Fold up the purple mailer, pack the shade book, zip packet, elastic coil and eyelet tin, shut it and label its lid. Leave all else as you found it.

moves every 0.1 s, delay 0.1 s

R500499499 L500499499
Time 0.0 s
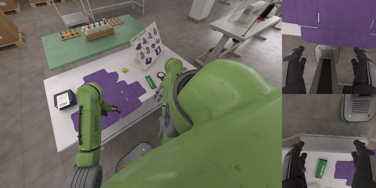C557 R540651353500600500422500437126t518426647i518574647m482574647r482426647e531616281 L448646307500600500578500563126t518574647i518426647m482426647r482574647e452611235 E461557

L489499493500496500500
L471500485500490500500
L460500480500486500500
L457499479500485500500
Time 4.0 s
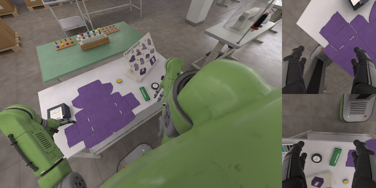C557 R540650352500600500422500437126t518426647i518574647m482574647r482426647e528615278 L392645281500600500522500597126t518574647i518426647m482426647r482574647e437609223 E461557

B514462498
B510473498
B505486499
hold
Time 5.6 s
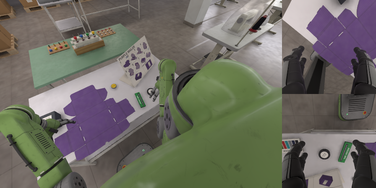C557 R529656355501600499418500443118t518433647i518567647m482567647r482433647e530619283 L392644281500600500522500597126t518574647i518426647m482426647r482574647e440609227 E461557

R460521508501508501500t500509499i500489499m500489499r500511499e495504504
R460521508501508501500t500506500i500489500m500489500r500511500
R460520508501508501500t500505500i500489500m500489500r500511500
R460520508501508501500t500505500i500488500m500488500r500512500
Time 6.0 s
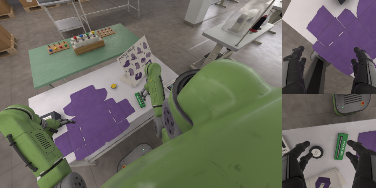C557 R514664358501600499412500452096t518443647i518555647m482555647r482445647e528621285 L392644281500600500522500597126t518574647i518426647m482426647r482574647e440609227 E461557

R460521508501508501500t500507500i500490500m500490500r500510500
R462520508501507501500t500508500i500496500m500496500r500504500
R477512505t500509500i500496500m500496500r500504500
R492503501t500499500i500498500m500498500r500502500
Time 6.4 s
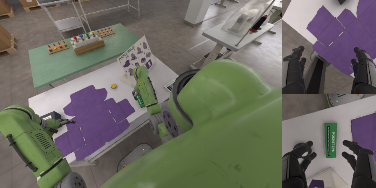C557 R498673362501600499408500461078t518451647i518545647m482545647r482455647e524627291 L392644281500600500522500597126t518574647i518426647m482426647r482574647e440609226 E461557

R500498499501501501500t500505500i500484498m500484498r500516498
R501499498t500499500i500499500m500499500r500501500
Rt500505500
R500502500
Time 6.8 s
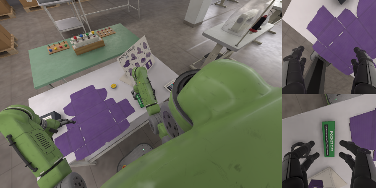C557 R497673362500600500407500462067t518454647i518537646m482537646r482463646e523628292 L392644281500600500522500597126t518574647i518426647m482426647r482574647e440609227 E461557

R500511500
R500522499
R500528499
R500527499t500503500i500497500m500497500r500503500
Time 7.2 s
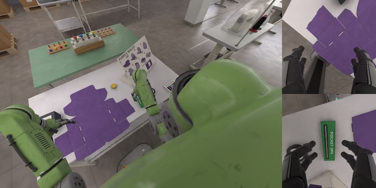C557 R497680362500600500407500462069t518457647i518542647m482542647r482458647e523630291 L392644281500600500522500597126t518574647i518426647m482426647r482574647e440609226 E461557

R500521499501501500500t500505500i500495500m500495500r500505500
R500514499t500505500
R501508499t500505500i500495500m500495500r500505500
R501504499t500502500
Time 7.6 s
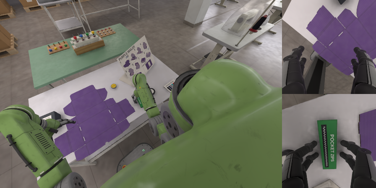C557 R497689362500600500407500463060t518462647i518538647m482538647r482462647e524633290 L392644281500600500522500597126t518574647i518426647m482426647r482574647e440609226 E461557

Rt500507498i500489498m500489498r500511498
Rt500513497i500479496m500480496r500520496
Rt500518496i500473494m500475494r500525494
Rt500498501i500502501m500503501r500497501
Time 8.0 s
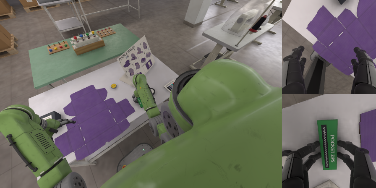C557 R497689362500600500407500463040t518471645i518527645m482528645r482472645e524633290 L392644281500600500522500597126t518574647i518426647m482426647r482574647e440609227 E461557

Rt500503500i500497500m500495500r500506500
Rt500509498i500488498m500486497r500515497
Rt500516496i500479494m500477493r500524493
Ri500479494
hold
